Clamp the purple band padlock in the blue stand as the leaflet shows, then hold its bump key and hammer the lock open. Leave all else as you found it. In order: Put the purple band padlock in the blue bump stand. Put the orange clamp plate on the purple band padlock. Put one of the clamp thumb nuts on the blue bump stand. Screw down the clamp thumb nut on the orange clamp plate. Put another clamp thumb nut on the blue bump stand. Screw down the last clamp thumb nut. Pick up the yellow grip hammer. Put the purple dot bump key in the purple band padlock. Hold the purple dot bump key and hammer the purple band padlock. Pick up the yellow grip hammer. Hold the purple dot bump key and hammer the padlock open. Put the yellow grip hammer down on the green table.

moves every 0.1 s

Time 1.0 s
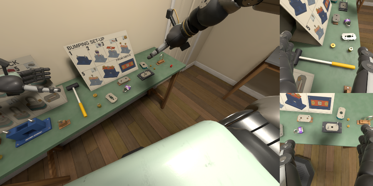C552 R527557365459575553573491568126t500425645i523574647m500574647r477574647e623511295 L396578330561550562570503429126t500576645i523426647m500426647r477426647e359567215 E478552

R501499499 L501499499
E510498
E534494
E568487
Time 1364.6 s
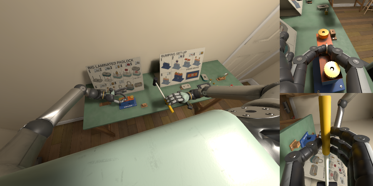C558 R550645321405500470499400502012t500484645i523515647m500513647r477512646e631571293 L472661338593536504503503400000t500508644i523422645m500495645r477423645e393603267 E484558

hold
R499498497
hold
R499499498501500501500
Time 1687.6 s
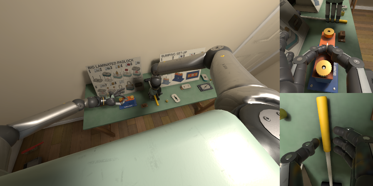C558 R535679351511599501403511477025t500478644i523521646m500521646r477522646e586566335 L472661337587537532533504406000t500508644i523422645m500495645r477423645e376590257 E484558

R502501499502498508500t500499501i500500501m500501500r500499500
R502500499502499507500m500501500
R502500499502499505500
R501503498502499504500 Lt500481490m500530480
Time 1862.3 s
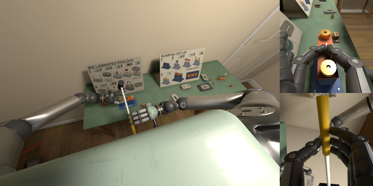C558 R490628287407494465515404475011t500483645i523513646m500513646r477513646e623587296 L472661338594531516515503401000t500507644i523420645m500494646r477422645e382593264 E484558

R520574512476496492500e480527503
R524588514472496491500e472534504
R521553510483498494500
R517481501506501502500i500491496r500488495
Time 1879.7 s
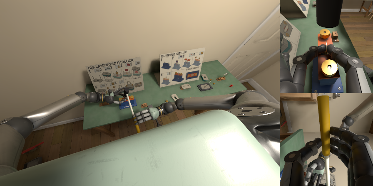C558 R495643290407498462506401492012t500483645i523514646m500513646r477512646e620591296 L472661338594531512512503401000t500508645i523414640m500493647r477414641e382592266 E484558

hold
R503484498506501501500
R508458495514502503500e520469497
R496437492520503506500e519466499
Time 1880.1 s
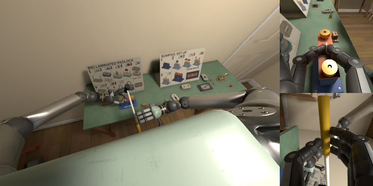C558 R497631289407500464508403478012t500483645i523514646m500513646r477512646e625584295 L472661337594531512512503401000t500508645i523414640m500493647r477414641e382592266 E484558

R472429490523503508500
R472465492512501505500
R490525496492498498500
R511571503478497493500
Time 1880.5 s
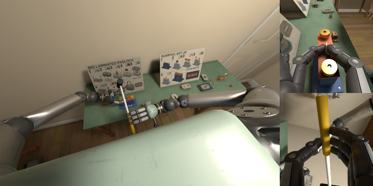C558 R490628287407500464510404475012t500483645i523513646m500513646r477513646e624583297 L472661338594531512512503401000t500508645i523414640m500493647r477414641e383592266 E484558

R523583511474496491500
R527584515473495491500
R526575515476496491500
R522517507495499497500e500497502
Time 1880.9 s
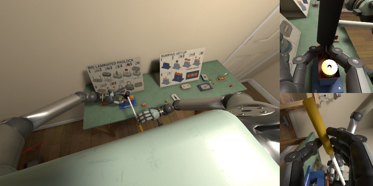C558 R501660293409497459499400509012t500483645i523508644m500514646r477521648e614597298 L472661338594531512512503401000t500508645i523414640m500493647r477414641e382592266 E484558

R518450497516503504500i500498499r500478491e533458495
R517416491526505508500
R499443490517503506500i500490496r500488495
R470503493499500500500i500485494r500493497
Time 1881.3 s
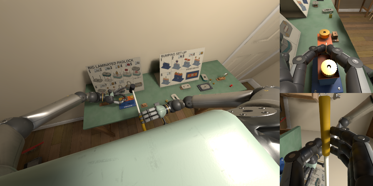C558 R502637291407500463507401484012t500483645i523515647m500513646r477512646e627580295 L471661338594531512512503401000t500508645i523414640m500492647r477414641e382592267 E484558

R464526498492499498500i500487495r500491496
R481515500
hold
hold
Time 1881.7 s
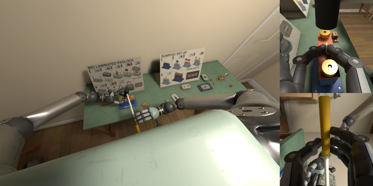C558 R495643290407499462505401491012t500483645i523514646m500513646r477512645e621590297 L472661337594531512512503401000t500508645i523414640m500493647r477414641e383592266 E484558

hold
hold
Lt500492496i500499500m500509496r500498499
Lt500485493m500519490
Lt500478488i500502501m500530482r500501500
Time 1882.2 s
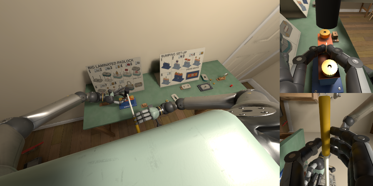C558 R495643290407499462505401491012t500483645i523514646m500513646r477512646e621590297 L472661338594531512512503401000t500508645i523412640m500493646r477413641e382592266 E484558

Lt500477487i500504502m500532480r500504502
Li500505503r500505503
Li500506503r500506503
hold
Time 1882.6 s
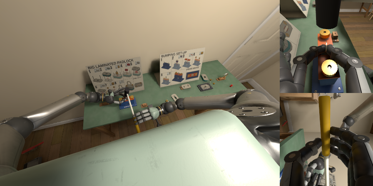C558 R495643290407499462505401491012t500483645i523514646m500513646r477512646e620590297 L472661338594531512512503401000t500507645i523418643m500494646r477418643e382592266 E484558

hold
L499500500501506500500i500503501r500502501
L499500501501511500500
L500500501500508500500
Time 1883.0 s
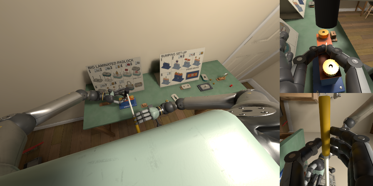C558 R495643290407499462505401491012t500483645i523514646m500513646r477512646e620590297 L472661338595531505504504400000t500507645i523422645m500494646r477421645e385590271 E484558

hold
hold
L500500498500490500500
L500500496500481500500e481513463
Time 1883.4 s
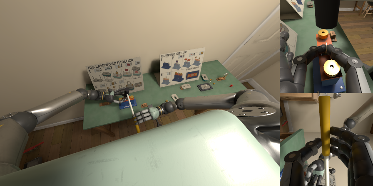C558 R495643290407499462505401491012t500483645i523514646m500513646r477512646e620590297 L472661338595531509508504400000t500507645i523422645m500494646r477422645e383591268 E484558

L499500496500486500500
hold
Rr500492497 L500500499500499500500
hold
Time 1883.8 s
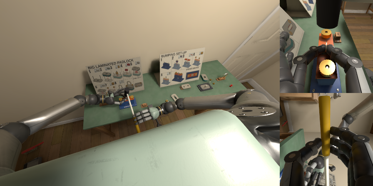C558 R495643290407499462505401491012t500483645i523514646m500513646r477512646e620590297 L472661337593531520520504402000t500507645i523422645m500494646r477422645e380593261 E484558

hold
L500500497500492500500
L500500496500486500500
L499500497500489500500
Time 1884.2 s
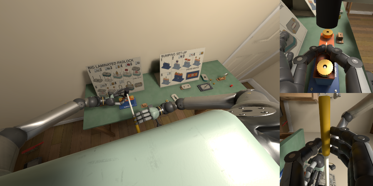C558 R495643290407499462505401491012t500483645i523514646m500513646r477512646e620590297 L472661337590531530530504405000t500507645i523422645m500494646r477422645e378595255 E484558

hold
hold
hold
R509499502
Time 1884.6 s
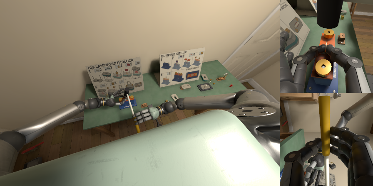C558 R495643291407499462505401491012t500483645i523514646m500513646r477512646e620590297 L472661337589531533533503406000t500507645i523422645m500494646r477422645e378596254 E484558

R520499504
R528499506
R533499508
R537501512500499499500
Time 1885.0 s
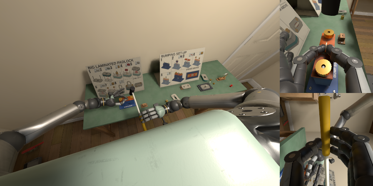C558 R507643294407499463505401491012t500483645i523514646m500513646r477512646e625583295 L472661337589531533534503406000t500507645i523422645m500494646r477422645e378596254 E484558

R541504516500499498500
R542507520501499497500
R542509522501499496500
R540509523501499496500
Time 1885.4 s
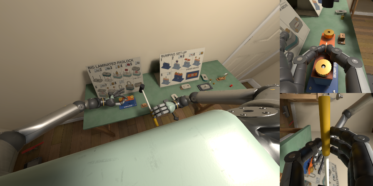C558 R525646302408504461500400491012t500483645i523514646m500513646r477512646e629576294 L472661337589531533534503406000t500507645i523422645m500494646r477422645e378596254 E484558

R540509523501499496500
R541509523501499495500
R540509524500500495500
R536510527500500496500
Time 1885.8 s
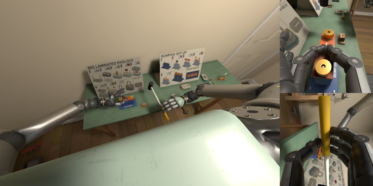C558 R544651313409510461493401491012t500483645i523514646m500513646r477512646e629572296 L472661337589531533534503406000t500507645i523422645m500494646r477422645e378596254 E484558

R530510531499500496500
R516510538497501497500
R502510544496502497500
R493510547495502498500
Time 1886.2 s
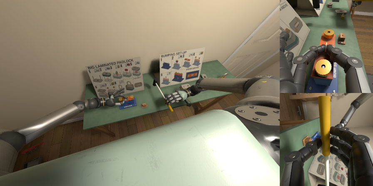C558 R552655330408513462488401496012t500483645i523514646m500513646r477512646e622576305 L472661337589531533534503406000t500507645i523422645m500494646r477422645e377596254 E484558

R491509547495503498500e468515529
R490509546496503497500
R490511542497503496500
R489515530500502491500
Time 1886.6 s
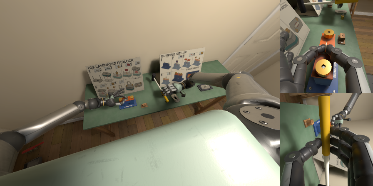C558 R549660350407514465484401504012t500483645i523514646m500513646r477512646e607583317 L472661337589531533534503406000t500507645i523422645m500494646r477422645e377596254 E484558

R490519516504500485500
R491517505508499482500
R492514498511498482500
R493511496512498483500
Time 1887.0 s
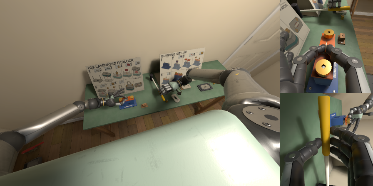C558 R545668354414539466461408494012t500483645i523514646m500513646r477512646e607579318 L472661337589531533534503406000t500507645i523422645m500494646r477422645e378596253 E484558

R493509496512499483500
R492508496511499483500
R492508496510499483500
R491507497510500483500
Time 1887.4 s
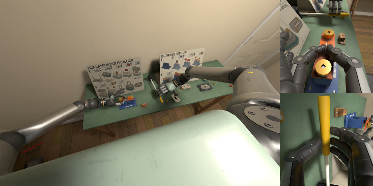C558 R543674353428564473439423480012t500483645i523514646m500513646r477513646e613573316 L472661337589531533534503406000t500507645i523422645m500494646r477422645e377596254 E484558

R492506497510501482500
R492505497509501481500
R492505497508501481500
R491504497507500481500
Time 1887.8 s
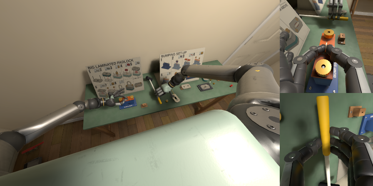C558 R540677352448584483421446472012t500483645i523514646m500513646r477513646e614570316 L472661337589531533534503406000t500507645i523422645m500494646r477422645e378596254 E484558

R491504496506501481500
R492503497506501481500e481496518
R492503497505501481500e476498520
R493501498504501482500
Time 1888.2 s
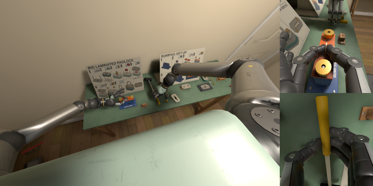C558 R537679352474596491409473470011t500484644i523513646m500513646r477513646e608569322 L472661337589531533534503406000t500507645i523422645m500494646r477422645e378596254 E484558

R494501497503501483500
R494501498503501485500
R495501498502501487500
R497501498501500489500
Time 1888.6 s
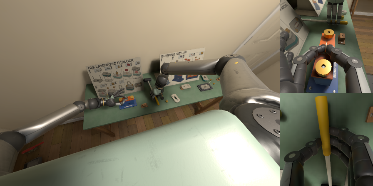C558 R535680351496600496405495470011t500484644i523513646m500513646r477514646e597570329 L472661337589531533534503406000t500507645i523422645m500494646r477422645e378596254 E484558

R497500498501500490500
R497500498501500492500
R498500499501500494500
R499499499
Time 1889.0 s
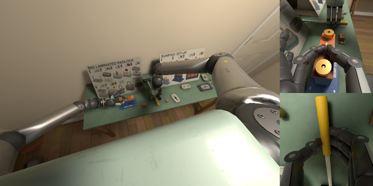C558 R535680351509600497405507470011t500484644i523513646m500513646r477514646e589571332 L472661337589531533533503406000t500507645i523422645m500494646r477422645e378596254 E484558

hold
hold
Lm500532479
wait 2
R500500498499501499500
hold
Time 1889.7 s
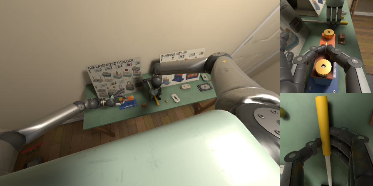C558 R535680351510599497405508471011t500484644i523513646m500513646r477514646e587571333 L472661337589531533534503406000t500507645i523422645m500494646r477422645e378596254 E484558

R500500498500500500500
hold
hold
hold
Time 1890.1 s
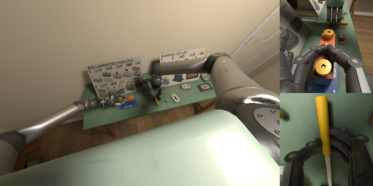C558 R535680351510599497405509471011t500484644i523513646m500513646r477514646e588572333 L472661337589531533534503406000t500507645i523422645m500494646r477422645e378596254 E484558

R500499499500501498500
R499500500501502496500
R498501500502502493500
R499501500502503492500e475498509
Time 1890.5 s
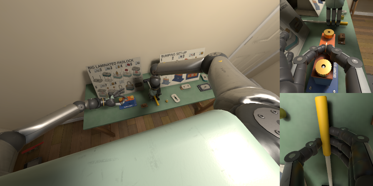C558 R534681351516599498405515473011t500484644i523513646m500513646r477514646e583572334 L472661337589531533534503406000t500507645i523422645m500494646r477422645e378596254 E484558

R498501500502503492500
R499500500502503492500e475496508
R499501499501502494500
R499500500501502496500e485496504
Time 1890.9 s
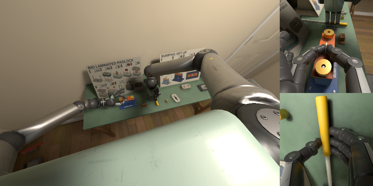C558 R534681351526597501406525477011t500484644i523513646m500513646r477514646e575570337 L472661337589531533533503406000t500507645i523422645m500494646r477422645e378596253 E484558

hold
hold
R501499499499500499500
hold
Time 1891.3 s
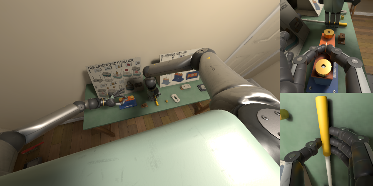C558 R534681351527596501406527478011t500484644i523513646m500513646r477513646e572570338 L472661337589531533534503406000t500507645i523422645m500494646r477422645e378596254 E484558

hold
R500500499500500500500t500516494i500491496m500490496r500492498
Rt500505498i500497499m500496499r500497499
Rt500499500i500501500m500501500r500501500
